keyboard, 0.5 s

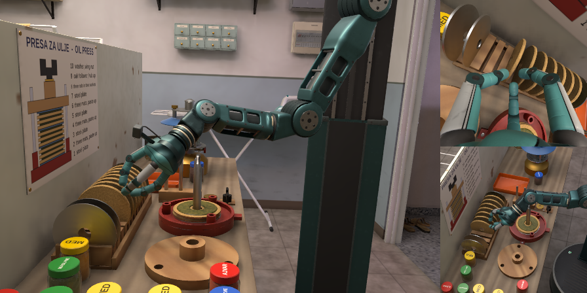R -199 271 835, -71 71 0, 0 0 100, 21, tips 0 -19 152, 17 10 152, -16 9 152. Base. Camera 374, 1 20 98, 100 -4 0

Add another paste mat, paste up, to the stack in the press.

> a13 f13 x4 thumb 0 3 0 index -3 -1 0 middle 3 -1 0
